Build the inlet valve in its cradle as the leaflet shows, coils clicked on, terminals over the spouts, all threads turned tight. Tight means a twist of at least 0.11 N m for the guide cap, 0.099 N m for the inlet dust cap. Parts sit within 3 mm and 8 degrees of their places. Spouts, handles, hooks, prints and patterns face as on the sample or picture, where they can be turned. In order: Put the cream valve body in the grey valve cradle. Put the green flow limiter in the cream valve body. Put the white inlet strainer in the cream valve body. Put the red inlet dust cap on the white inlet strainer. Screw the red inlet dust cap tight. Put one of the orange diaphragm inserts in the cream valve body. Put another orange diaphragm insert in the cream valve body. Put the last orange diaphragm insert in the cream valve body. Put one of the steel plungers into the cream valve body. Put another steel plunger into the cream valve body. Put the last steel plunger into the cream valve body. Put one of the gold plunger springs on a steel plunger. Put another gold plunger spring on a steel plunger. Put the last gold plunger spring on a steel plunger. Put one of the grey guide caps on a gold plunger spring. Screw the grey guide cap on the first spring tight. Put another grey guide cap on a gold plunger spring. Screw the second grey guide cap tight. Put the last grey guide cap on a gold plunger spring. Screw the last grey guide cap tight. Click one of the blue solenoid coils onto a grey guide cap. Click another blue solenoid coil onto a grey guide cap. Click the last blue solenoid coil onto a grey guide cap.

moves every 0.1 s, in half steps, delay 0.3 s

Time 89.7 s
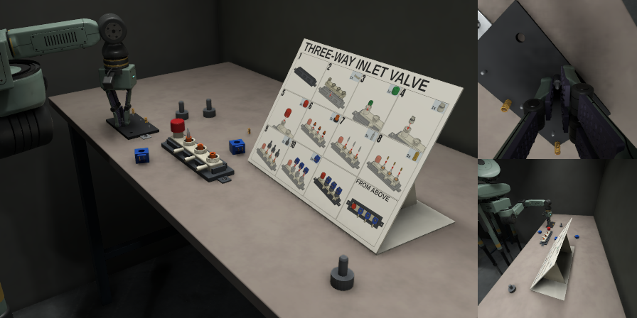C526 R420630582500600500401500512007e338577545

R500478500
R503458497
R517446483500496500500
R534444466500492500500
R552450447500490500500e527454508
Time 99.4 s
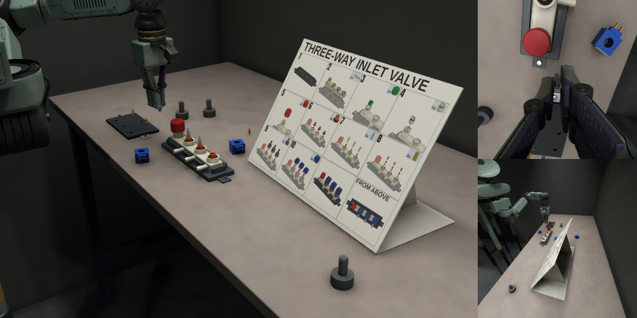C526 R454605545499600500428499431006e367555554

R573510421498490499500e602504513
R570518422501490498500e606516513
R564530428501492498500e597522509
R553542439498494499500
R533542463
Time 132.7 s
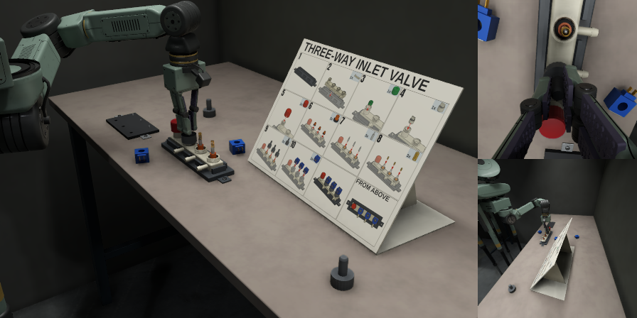C526 R469616535500600500411500454011e385570563

R500502500500618500500e501494498
R500502500500618500500e500502500
R500502500500622500500e496494499
R500502500500618500500e500500500
R500502500500620500500
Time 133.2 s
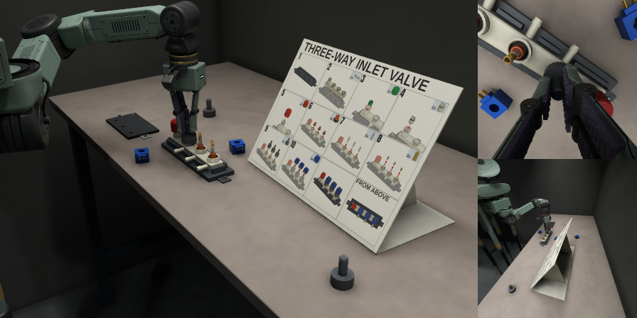C526 R469616535500600500426500567011e385570563

R500502500500612500510
R500502500500572500508
hold
hold
R500498500500492500500
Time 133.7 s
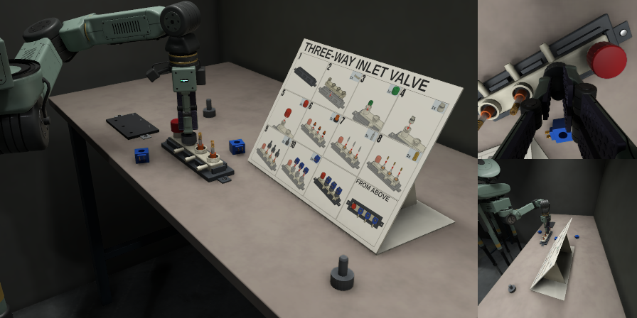C526 R469617535500600500509500600013e386575564

R500498500500454500500
R500498500500412500500
R500498500500390500500e487454489
R502500501500388500500
R502500501500388500500
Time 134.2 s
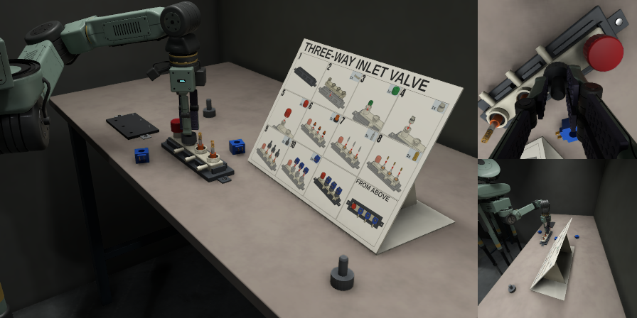C526 R469617535500600500491500600020e385572564

R502500501500388500500
R499500502500388500500
R499500502500386500500e494482493
R499500502500388500500e495490496
R502500501500386500500e499504502
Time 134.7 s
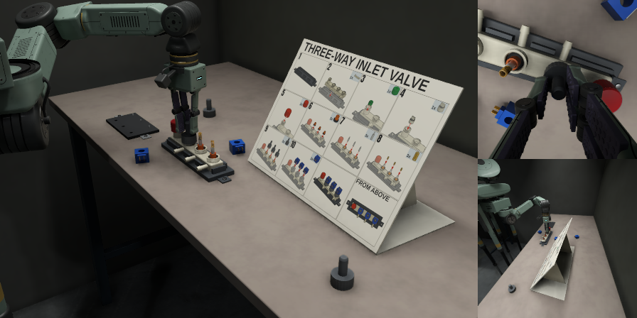C526 R469616535500600500410500544020e383560560

R500498500500388500500e498498499
R500500500501388498500e499506502
R499500502500390500500e496496499
R500500500500388500500e499506502
R498500499500388500500e498498499
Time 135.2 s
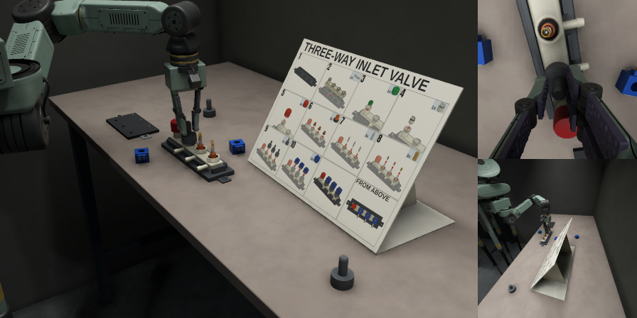C526 R469616535500600500417500445020e382559560

R498500499500388500500e499506502
R497500501500388500500e499496497
R500500500500388500500e502504501
R500500500500390500500e499494497
R500500500500388500500e501496498
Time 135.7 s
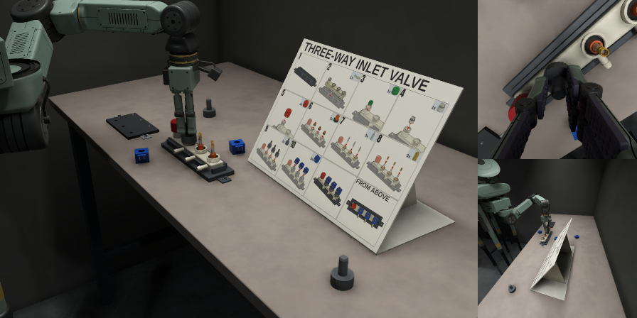C526 R469616535500600500505500400020e382559560

R498500499500386500500e499494497
R501500498500396500480e502512505
R500500500500434500500e503518508
hold
R498500499500496500500
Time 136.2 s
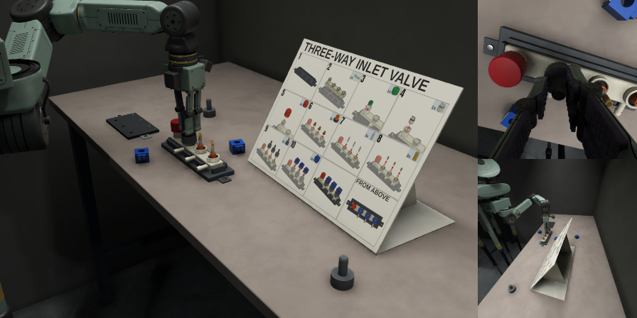C526 R469616535500600500588500452020e382560560

hold
hold
hold
hold
R500500500500508500500
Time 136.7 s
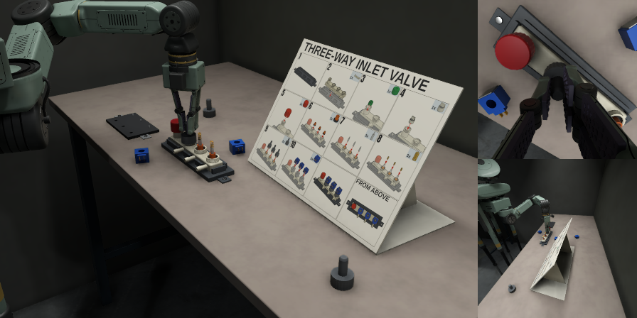C526 R469616535500600500596500471012e382561560

R500502500500546500500
R502502501500588500500
R502502501500608500500
R502502501500612500500
R500502500500614500500e506526507
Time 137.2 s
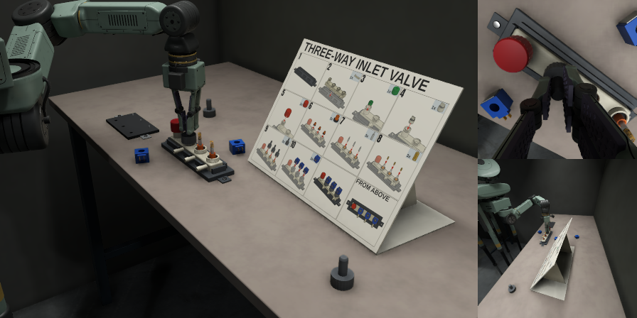C526 R469616535500600500587500450012e383564562

R500502500500612500500e503514503
R500502500500610500500e501510503
R502502501500612500500e498496499
R502502501499610502500
R501502503500612500500e501496498
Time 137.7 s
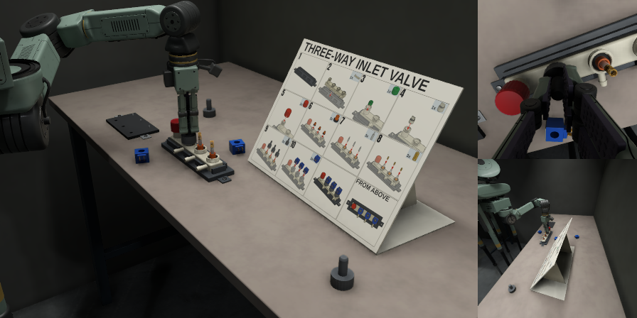C526 R469616535500600500501500400012e385571563

R500502500500612500500e498498499
R500502500500614500500e498496499
R500502500500612500500e500500500
R500502500500610500500e502504501
R500502500500610500500e498496499
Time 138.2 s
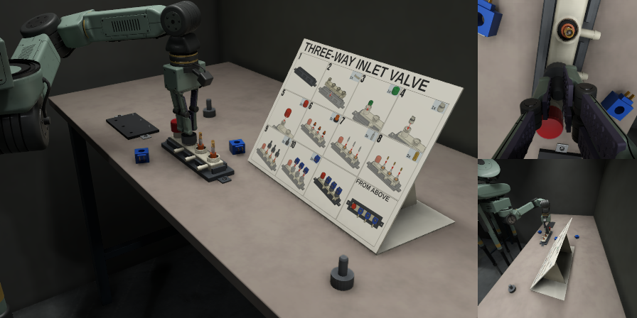C526 R469616535500600500415500448012e385570563

R500502500500612500500
R500502500500614500500e501494498
R500502500500612500500e498496499
R500502500500614500500e498496499
R500502500502610501500e500498500
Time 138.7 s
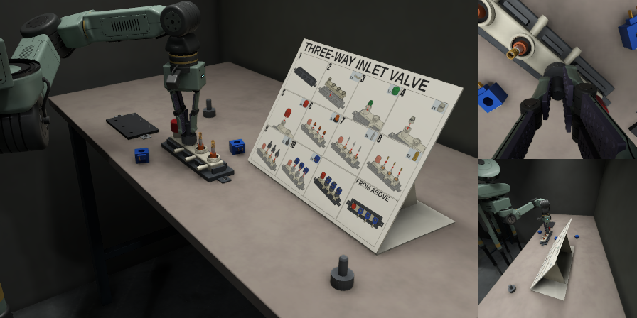C526 R469617535500600500411500546012e385570563

R500502500500612500500
R500502500500604500510
R500502500500566500507
R501500498
R501498498500504500500
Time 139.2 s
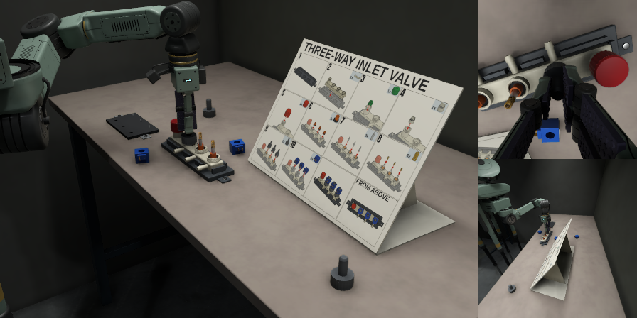C526 R469617535500600500494500600012e386574564

hold
hold
R500500500500454500500
R500500500500408500500e488462491
R500500500500388500500
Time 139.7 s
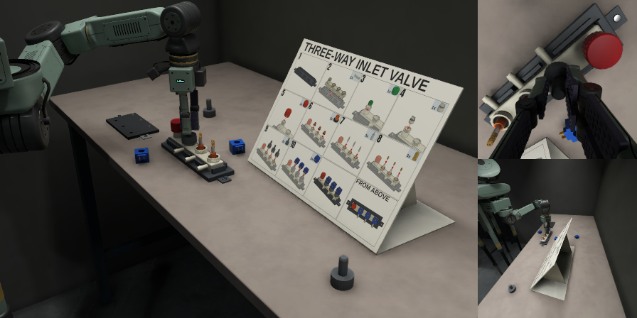C526 R469617535500600500514500599019e386575564

R499500502500388500500
R501500503500388500500
R502500501500388500500
R500498500500388500500
R499500502500388500500e495480492
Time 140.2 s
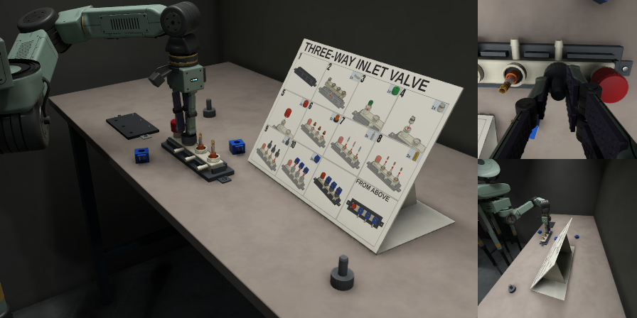C526 R469617535500600500428500569019e383564562

R499500502500390500500e498488495
R502500501500386500500e499502502
R500498500500388500500e498496499
R500500500500388500500e499506502
R499500502500388500500e496498499
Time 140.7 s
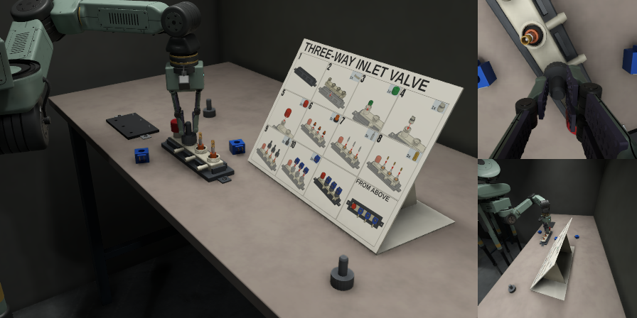C526 R469617535500600500404500473019e383559560

R499500502500390500500e499506502
R497500501500388500500e499496497
R500502500500388500500e499504502
R500500500502386501500e501494498
R500500500500390500500e502504501
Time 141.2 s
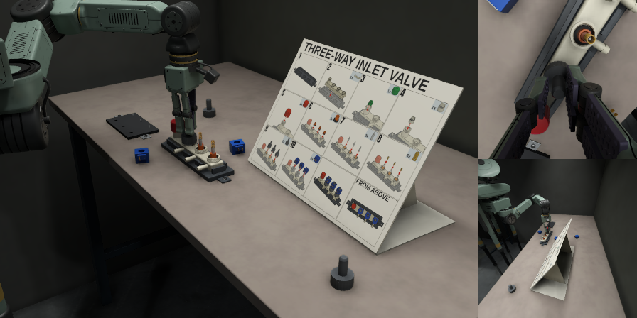C526 R469617535500600500473500404019e382559559

R498500499500388500500e499496497
R498500499500388500500e499504502
R499500497500388500500e501496498
R501500498500394500481e501508503
R500500500500432500500e502514505
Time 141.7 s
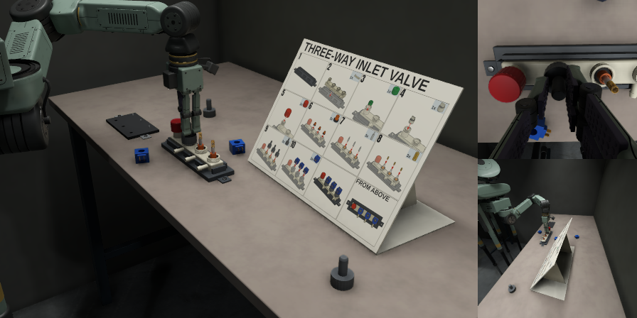C526 R469617535500600500569500428019e382559559

R500500500500476500500
hold
hold
hold
hold
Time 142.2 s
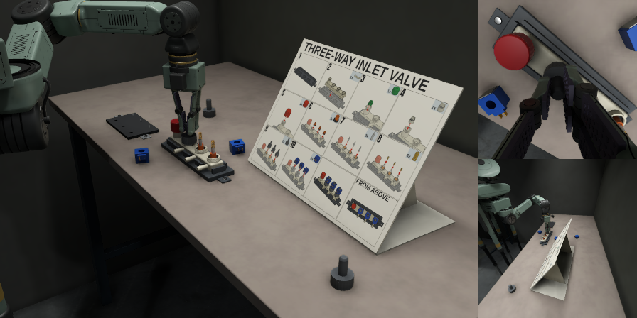C526 R469617535500600500596500471012e382560560

hold
R500500500500508500500
R500500500500546500500
R500502500500586500500
R500502500500608500500
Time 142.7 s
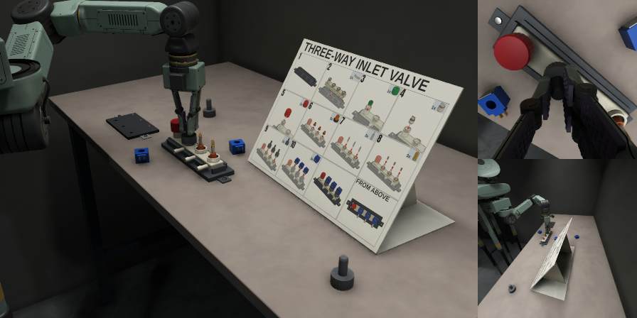C526 R469617535500600500595500468012e382561560

R501502503500610500500
R502502501500610500500
R502502501500614500500e505514504
R502502501500614500500
R502502501500610500500e498496499
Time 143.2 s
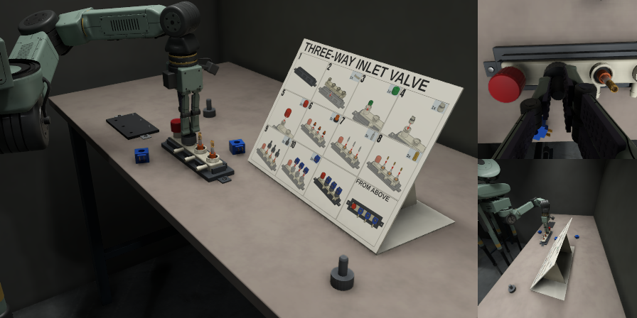C526 R469617535500600500533500406012e385570563

R502502501500612500500e498498499
R500502500500610500500e498498499
R502502501500614500500e500498500
R502502501500612500500e502502501
R500502500500612500500e501496498
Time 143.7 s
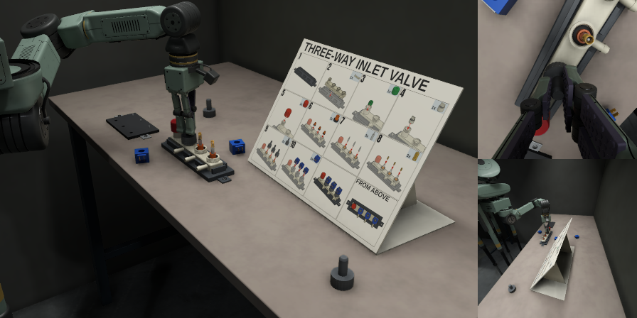C526 R469617535500600500435500424011e385570563

R500502500500614500500
R500502500500610500500e498496499
R500502500500612500500e498496499
R500502500500612500500e501508503
R500502500500612500500e502502501
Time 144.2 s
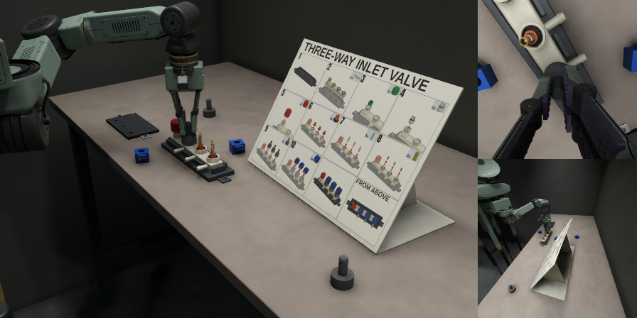C526 R469617535500600500402500517011e385570563

R500502500500612500500
R500502500500614500500e496494499
R500502500500612500500e498498499
R500502500500606500510
R500500500500568500508
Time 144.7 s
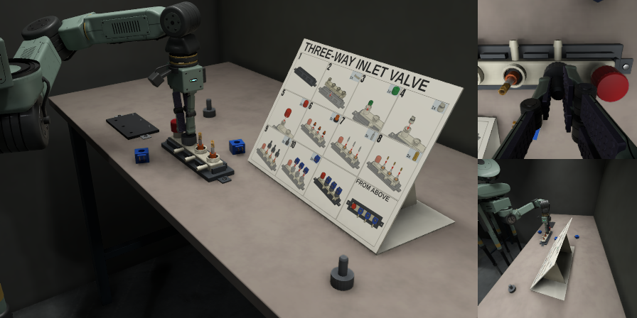C526 R469617535500600500464500593011e385571563

hold
hold
hold
hold
R500500500500452500500
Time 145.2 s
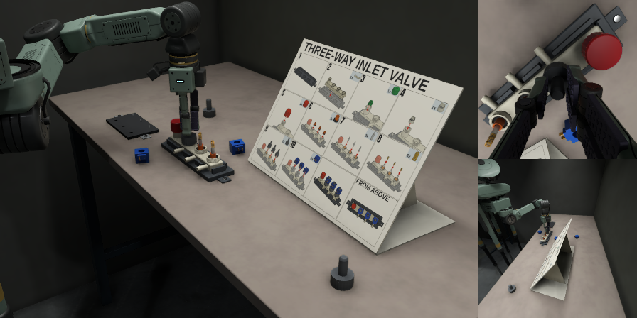C526 R469617535500600500513500599020e386574564

R500500500500402500500
R500500500500384500500e488452487
R502500501500382500500
R502500501500382500500
R500500500500382500500
R499500502500378500500e497480492
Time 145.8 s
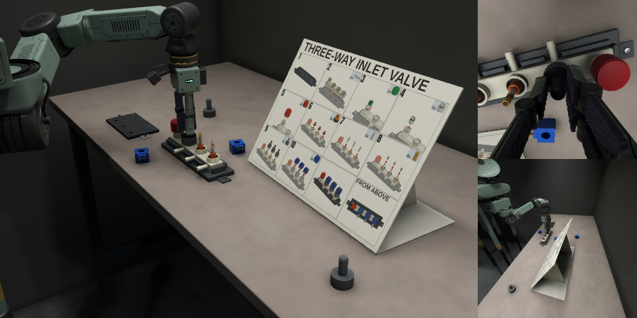C526 R469617535500600500448500585020e384565562

R500498500500380500500e498488495
R502500501500380500500e499502502
R499500502500382500500e499494497
R499500502500380500500e497504501
R499500502500382500500e497504501
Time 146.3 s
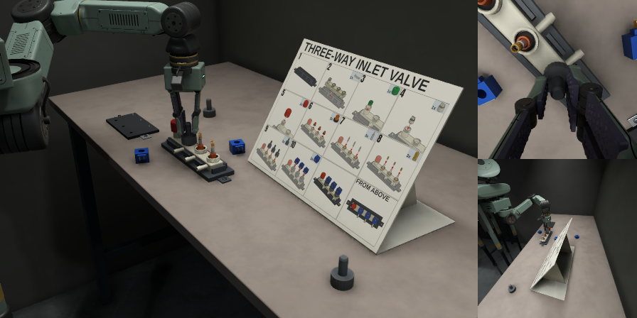C526 R469617535500600500400500493020e383559560

R500500500500380500500e499506502
R498500499500380500500e496496499
R498500499500380500500e500500500
R500500500500380500500e501506503
R500500500500382500500e502504501
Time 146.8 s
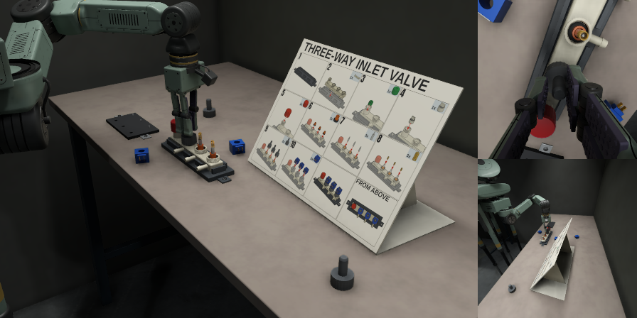C526 R469617535500600500461500408020e382559560

R498500499500380500500e498500499
R498500499500380500500e499494497
R501500498500382500500e503498499
R500500500500382500500e501496498
R500500500500388500480e503510503
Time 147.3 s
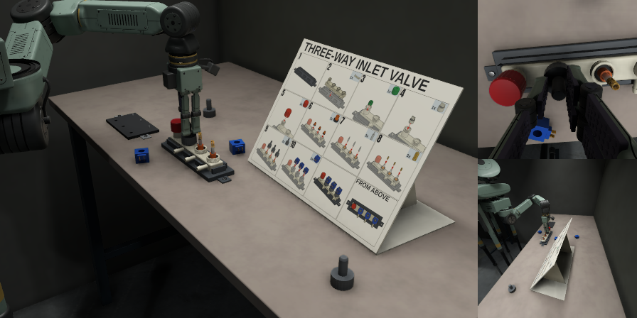C526 R469617535500600500565500424020e382559560

R498500499500430500500e504516506
R501500498500472500500
hold
R500500500
hold
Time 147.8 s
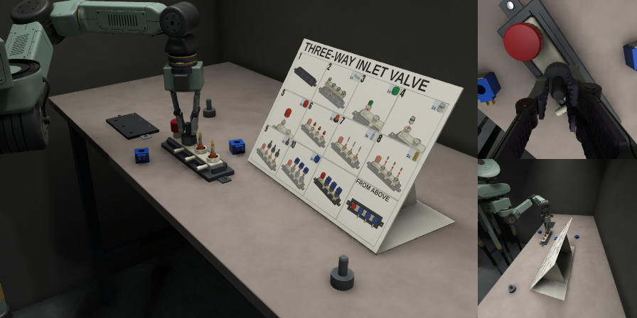C526 R469617535500600500600500500013e382561560

hold
hold
R500500500500508500500
R499500502500548500500
R499502502500592500500
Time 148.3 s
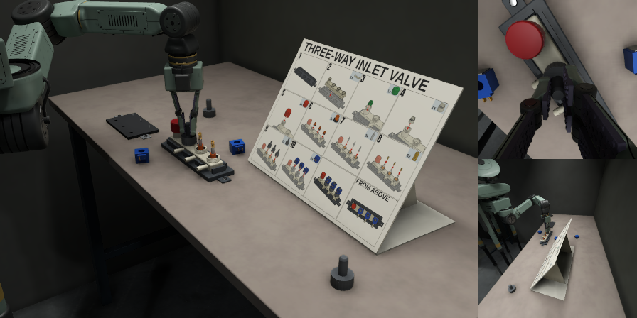C526 R469617535500600500600500501012e382561560

R502502501500612500500
R502502501500614500500e511552515
R502502501500614500500e506524507
R500502500500616500500e502506501
R500502500500618500500e498498499
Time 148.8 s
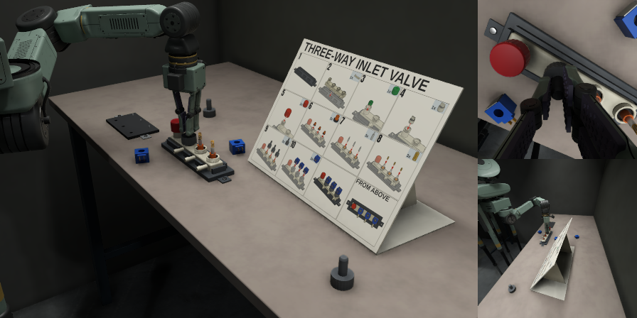C526 R469617535500600500579500439012e384570563

R502502501500618500500e500500500
R502502501500616500500e504506501
R502502501500616500500e500498500
R500502500500618500500
R500502500500616500500e501496498
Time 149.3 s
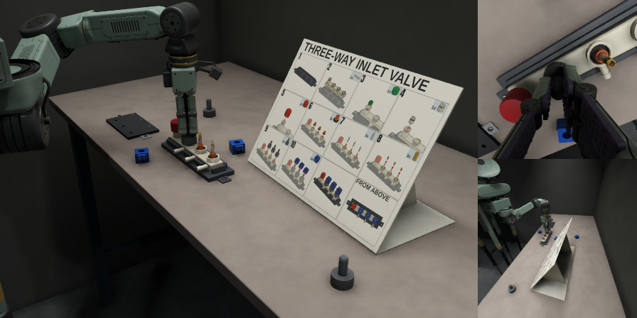C526 R469617535500600500484500401011e385571563

R500502500500618500500e503498499
R500502500500618500500e501494498
R501502498500618500500e504500500
R501502498500616500500e502504501
R500502500500616500500e498498499
